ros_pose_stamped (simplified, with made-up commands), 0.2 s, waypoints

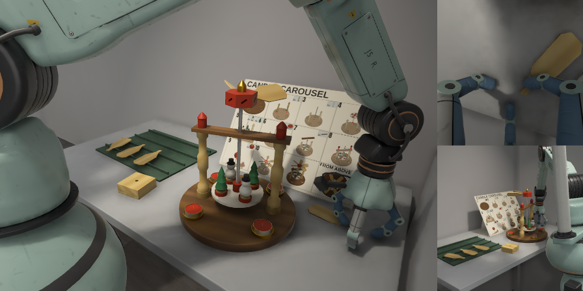R 381 -396 5, 1 0 -100, 100 -8 1, 51, tips 0 -33 134, 29 17 134, -29 17 134. Base. Camera -150 -400 399, 77 50 -40, 55 -84 1
pose: {position: {x: 0.3814, y: -0.3965, z: 0.0045}, orientation: {x: 0.736, y: 0.677, z: 0.004, w: 0.001}}
gripper: {position: 0.0509}
thumb: {thumb_x: 0.0000, thumb_y: -0.0331, thumb_z: 0.1341}
index: {index_x: 0.0291, index_y: 0.0169, index_z: 0.1344}
middle: {middle_x: -0.0289, middle_y: 0.0171, middle_z: 0.1342}
base: {forward: 0.0000, left: 0.0000, turn_left: 0.000}

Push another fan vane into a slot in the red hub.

pose: {position: {x: 0.3807, y: -0.3984, z: 0.0038}, orientation: {x: 0.736, y: 0.677, z: 0.002, w: 0.001}}
gripper: {position: 0.0512}
thumb: {thumb_x: 0.0000, thumb_y: -0.0330, thumb_z: 0.1343}
index: {index_x: 0.0294, index_y: 0.0170, index_z: 0.1356}
middle: {middle_x: -0.0286, middle_y: 0.0169, middle_z: 0.1341}
base: {forward: 0.0001, left: 0.0000, turn_left: 0.000}
